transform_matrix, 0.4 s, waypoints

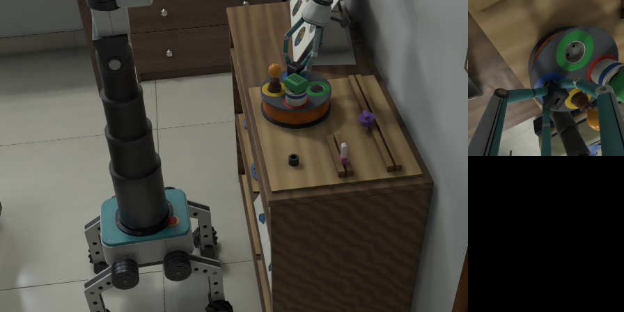R 518 -53 96, -31 -9 -95, -80 -51 31, 27, tips 0 -2 197, 26 16 199, -23 14 199. Base. Camera 113 -1674 1174, 9 76 -64, 99 -16 -5
matrix: 0.511 -0.801 -0.313 0.518 -0.855 -0.510 -0.092 -0.053 -0.086 0.314 -0.945 0.096; gripper: 0.027; thumb: 0.000 -0.002 0.197; index: 0.026 0.016 0.199; middle: -0.023 0.014 0.199
base: 0.000 0.000 0.000

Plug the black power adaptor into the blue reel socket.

matrix: 0.509 -0.802 -0.312 0.518 -0.856 -0.510 -0.084 -0.053 -0.091 0.310 -0.946 0.095; gripper: 0.029; thumb: 0.000 -0.003 0.197; index: 0.028 0.016 0.199; middle: -0.024 0.014 0.199
